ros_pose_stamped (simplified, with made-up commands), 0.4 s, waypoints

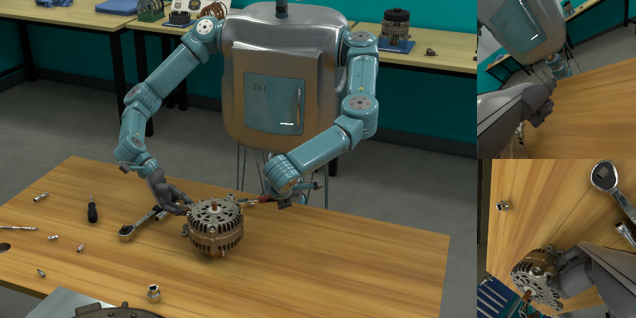R 563 -92 130, 13 99 1, 0 1 -100, 7, tips 18 38 122, 22 67 126, 4 53 121. L 494 165 102, -4 15 -99, 86 51 5, 0, tips 54 -100 78, 24 -43 56, 5 -40 53. Base. Camera 1671 512 958, -81 -33 -48, -37 93 -1
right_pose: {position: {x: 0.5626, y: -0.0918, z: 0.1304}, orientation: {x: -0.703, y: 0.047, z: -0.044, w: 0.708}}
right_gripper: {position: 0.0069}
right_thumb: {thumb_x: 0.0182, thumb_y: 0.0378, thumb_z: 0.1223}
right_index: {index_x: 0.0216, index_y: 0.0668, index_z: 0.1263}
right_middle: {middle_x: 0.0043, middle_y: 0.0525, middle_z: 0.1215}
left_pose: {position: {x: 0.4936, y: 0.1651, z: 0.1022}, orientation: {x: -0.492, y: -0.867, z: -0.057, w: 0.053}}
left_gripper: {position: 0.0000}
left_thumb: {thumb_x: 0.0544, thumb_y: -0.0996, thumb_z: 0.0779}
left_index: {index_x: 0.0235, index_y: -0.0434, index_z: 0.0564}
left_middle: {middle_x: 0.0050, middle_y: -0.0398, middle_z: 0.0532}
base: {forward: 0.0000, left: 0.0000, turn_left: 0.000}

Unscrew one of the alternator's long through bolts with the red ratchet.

right_pose: {position: {x: 0.5620, y: -0.0916, z: 0.1262}, orientation: {x: -0.704, y: 0.048, z: -0.042, w: 0.708}}
right_gripper: {position: 0.0004}
right_thumb: {thumb_x: 0.0220, thumb_y: 0.0667, thumb_z: 0.1067}
right_index: {index_x: 0.0204, index_y: 0.0474, index_z: 0.1201}
right_middle: {middle_x: 0.0043, middle_y: 0.0527, middle_z: 0.1216}
left_pose: {position: {x: 0.4417, y: 0.1036, z: 0.1022}, orientation: {x: -0.184, y: -0.979, z: -0.046, w: 0.075}}
left_thumb: {thumb_x: 0.0543, thumb_y: -0.0996, thumb_z: 0.0780}
left_index: {index_x: 0.0235, index_y: -0.0478, index_z: 0.0549}
left_middle: {middle_x: 0.0047, middle_y: -0.0457, middle_z: 0.0523}
base: {forward: 0.0000, left: -0.0001, turn_left: 0.000}
